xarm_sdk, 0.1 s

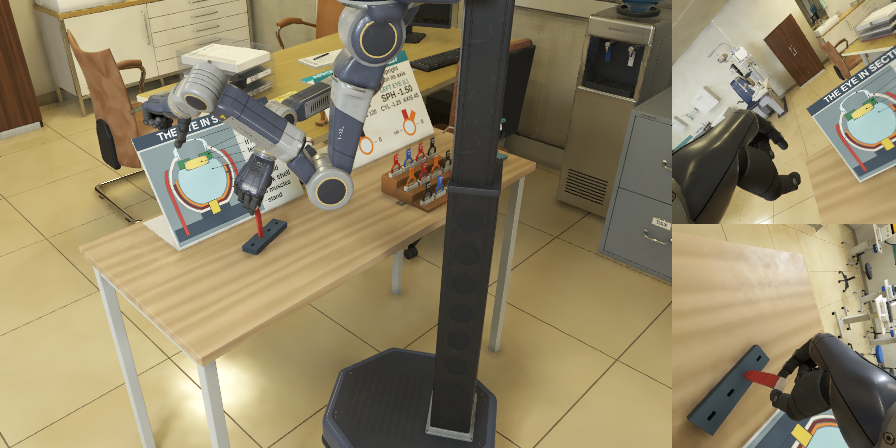R 415 43 103, 29 -21 -93, 10 98 -19, 6, tips 16 31 124, 16 60 125, 6 44 70, -10 40 62, -21 39 56. L 502 229 373, 32 -20 -93, -79 49 -37, 21, tips 15 -22 125, 16 -72 126, 6 -43 74, -10 -40 66, -21 -39 59. Base. Camera -149 1310 891, 23 -82 -52, -97 -25 -2
right.set_servo_cartesian([414.6, 43.5, 103.3, -168.7, 17.6, 177.4])
right.set_gripper_position(54)
right.move_thumb(15.6, 30.9, 123.8)
right.move_index(15.8, 60.4, 124.9)
right.move_middle(6.3, 43.7, 69.5)
right.move_ring(-9.6, 39.9, 61.8)
right.move_little(-21.1, 39.4, 55.6)
left.set_servo_cartesian([502.4, 229.2, 372.8, -158.0, -0.1, -121.9])
left.set_gripper_position(183)
left.move_thumb(15.2, -22.1, 124.8)
left.move_index(15.5, -72.0, 126.0)
left.move_middle(6.3, -43.4, 74.3)
left.move_ring(-10.1, -40.0, 65.9)
left.move_little(-21.2, -39.2, 59.3)
base.move(0.0, 0.0, 0.0)

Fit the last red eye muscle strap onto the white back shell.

right.set_servo_cartesian([414.3, 43.5, 116.9, -168.7, 17.6, 177.4])
right.set_gripper_position(12)
right.move_thumb(14.6, 33.9, 123.8)
right.move_index(15.7, 57.4, 124.9)
right.move_middle(6.3, 43.7, 67.0)
right.move_ring(-9.7, 40.0, 60.6)
right.move_little(-21.0, 40.6, 54.0)
left.set_servo_cartesian([502.3, 229.2, 372.8, -158.0, -0.1, -121.9])
left.set_gripper_position(186)
left.move_thumb(15.4, -21.4, 124.7)
left.move_index(15.5, -71.9, 126.0)
left.move_middle(6.2, -43.5, 73.8)
left.move_ring(-10.2, -40.0, 65.5)
left.move_little(-21.6, -39.0, 59.3)
base.move(0.0, 0.1, 0.0)
